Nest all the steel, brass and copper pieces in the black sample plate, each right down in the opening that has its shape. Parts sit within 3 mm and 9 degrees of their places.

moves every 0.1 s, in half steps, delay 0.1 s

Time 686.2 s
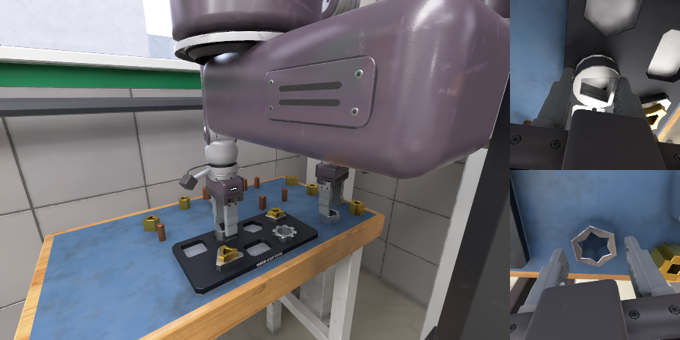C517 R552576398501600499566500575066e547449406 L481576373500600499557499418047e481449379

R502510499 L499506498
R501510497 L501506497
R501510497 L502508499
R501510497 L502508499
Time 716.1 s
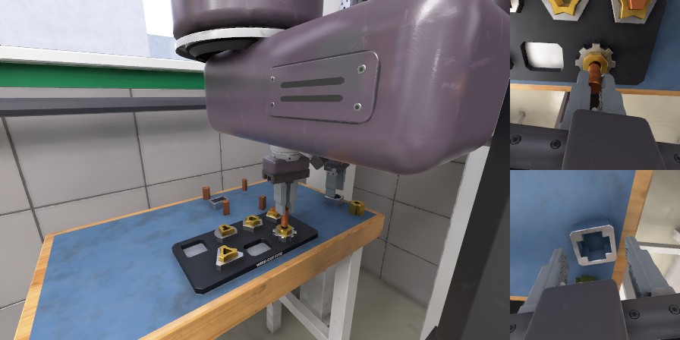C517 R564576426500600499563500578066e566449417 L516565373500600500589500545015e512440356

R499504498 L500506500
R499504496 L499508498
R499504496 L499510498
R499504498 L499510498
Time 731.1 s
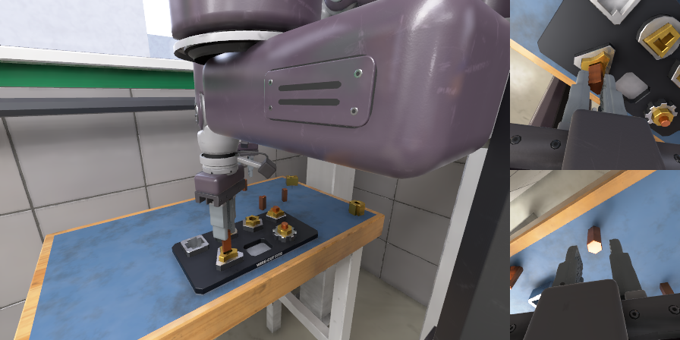C517 R489571455500600499596500526033e527469417 L484565350500600500543500590016e485438348

R501504497 L504506499e496508512
R501504497 L502508499e494510513
R501504497 L501510497
R502502499 L501510497
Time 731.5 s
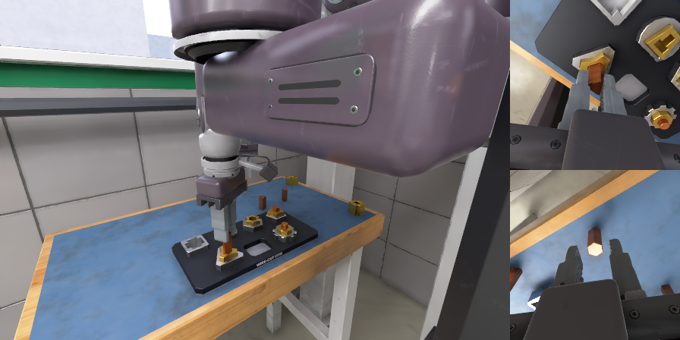C517 R489572455500600499596500526033e526470417 L485567350500600501541499591016e485439350

R502502499 L501510497
R501502497 L501508497
R501504497 L502510499
L502510499e495512510
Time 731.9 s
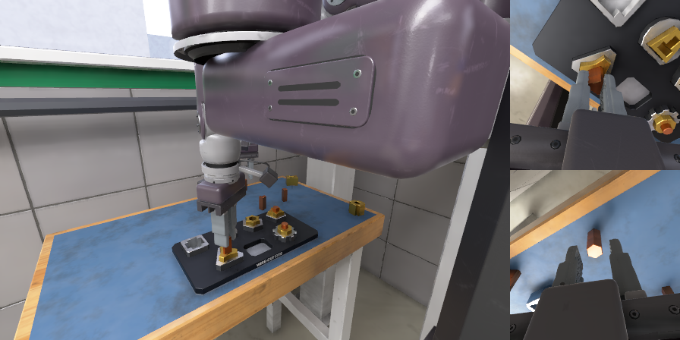C517 R489573455500600499596500526033e526471417 L485569350500600501541499591016e485442351

R500502500 L499510498e490512516
R500504500 L499510498
R502504499 L501510497
R501502497 L502508499
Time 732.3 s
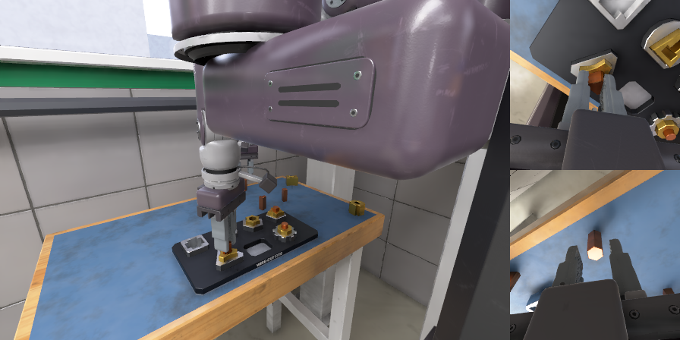C517 R489574455500600499596500526033e526472417 L485572350500600501541499591016e484445353

R501504497 L502508499
R501504497 L501510497
L501508497
hold
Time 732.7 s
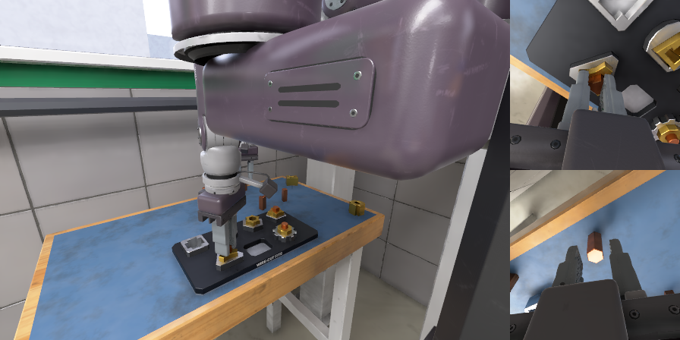C517 R489576455500600499596500526033e526473417 L485574350500600501541499591016e484447354

hold
R501500497502500499467 L502500499500500500513
hold
hold
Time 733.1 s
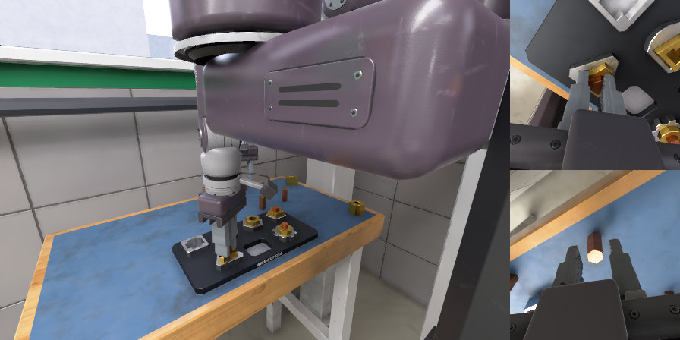C517 R489576455500600500596500526022e526473417 L485574350500600501542500591016e484447354

R502498499
R501486497500502500500 L498490501
R502464493500506500500 L493472504499500504500
R503448472500510500500 L475466521497502505500
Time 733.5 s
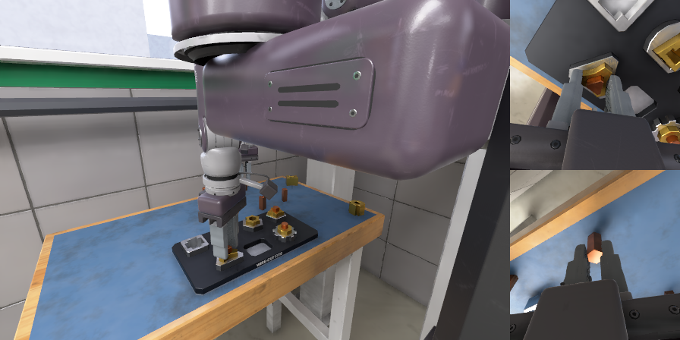C517 R489575455501600500597500526016e526472417 L485574350500600501542500591029e484447354

R509442438498514501500 L455474542498504501500
R511454412498516501500 L439486558499504498540
R511474398499514498500 L433492564501506496540
R513492393499510498500 L431498567503510495540
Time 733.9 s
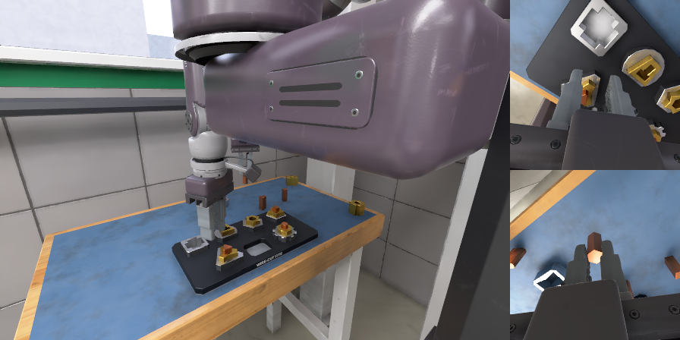C517 R491565443500600500599500516016e526457411 L476569358499600500544501590029e478441355

R514498390497508499500 L431498567503514497515
R514498390497508499500e493484473 L436498561502514499500e471520507
R514498390498506501500 L438502560499514503500
R514498388500504500500 L447506551497512503500
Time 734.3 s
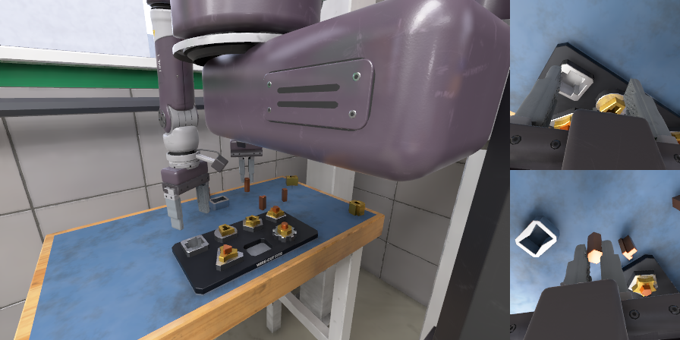C517 R493564421501600500600499509016e525448399 L461569373502600501551498586074e471444355

R514498390 L464508533499510503500
R515500392 L482506516501506504500
R514500394498498501500 L496502506
R511502412
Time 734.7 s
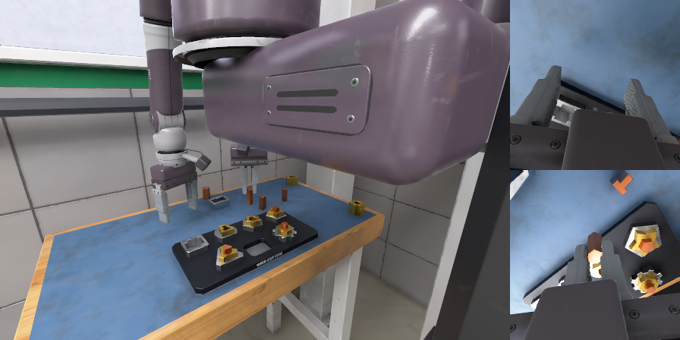C517 R496564397501600501600499508016e523443386 L452571381501600499558500582074e467449359

R508506441498498501500 L502498499500500500500
R506506467
hold
hold
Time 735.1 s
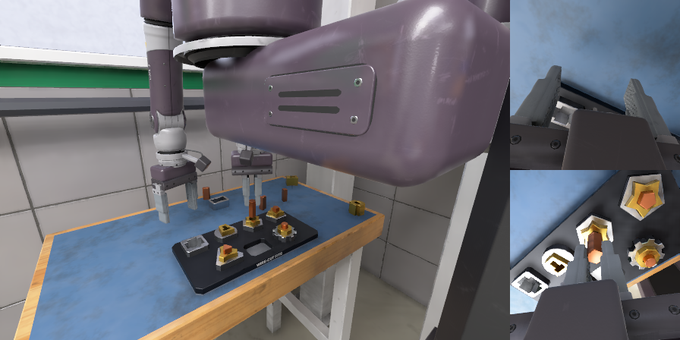C517 R498565383501600500600499509016e522442378 L452571381501600499558500581074e467449359

hold
hold
hold
hold
L504498499
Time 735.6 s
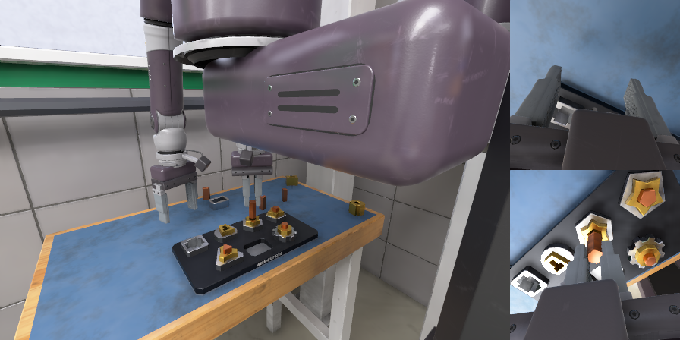C517 R498565384501600500600499509016e522442378 L452571381500600499558500582074e467449359

hold
hold
L502498499
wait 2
R502500499
R502504499
R502506499
R502508499
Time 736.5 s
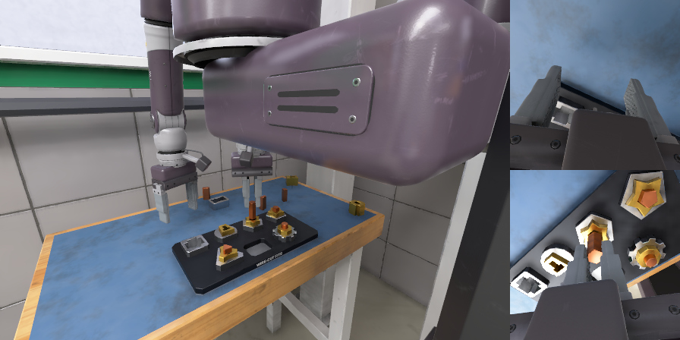C517 R498566384501600500600499509016e522443378 L452571381500600499558500582074e467449359

R502510499
R502510499
R502508499
R501508497
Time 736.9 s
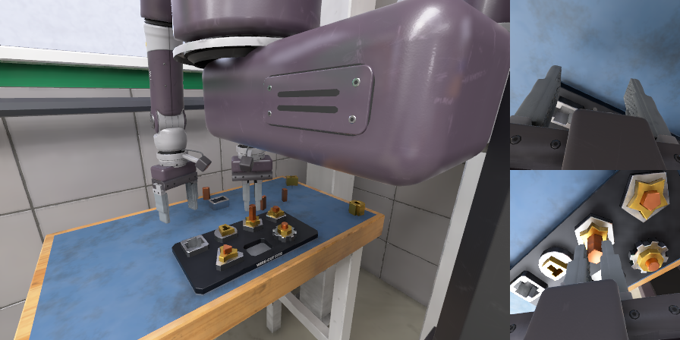C517 R498568384501600500600499509016e521445378 L452571381500600499558500582074e467449359

R501510497
R502510499
R502510499
R502508499
